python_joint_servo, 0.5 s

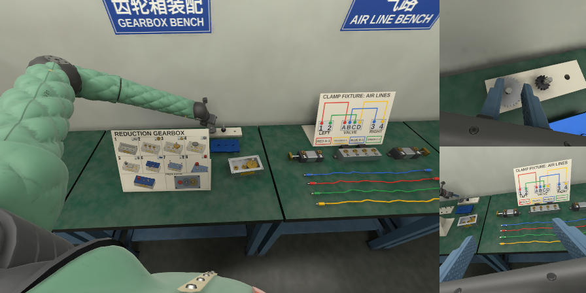R joints -13 47 68 135 -81 92 -10, 421 -583 1372, 77 40 -50, 46 -89 1, 110. L joints 89 46 -121 94 -138 37 74, 905 298 922, 61 -7 -79, -12 -99 0, 26. Torso joints 832. Base. Head 16 47. Camera 136 20 1591, 65 19 -74, 28 -96 0
right.servo_j([-0.235, 0.819, 1.193, 2.356, -1.416, 1.607, -0.172])
right.gripper.move(0.110)
left.servo_j([1.553, 0.807, -2.116, 1.647, -2.412, 0.639, 1.291])
left.gripper.move(0.026)
torso.move(0.832)
base.move(0.000, 0.000, 0.000)
head.move(0.279, 0.820)

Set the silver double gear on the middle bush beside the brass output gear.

right.servo_j([-0.235, 0.819, 1.195, 2.357, -1.415, 1.608, -0.171])
left.servo_j([1.502, 0.776, -2.115, 1.586, -2.449, 0.605, 1.317])
head.move(0.278, 0.820)
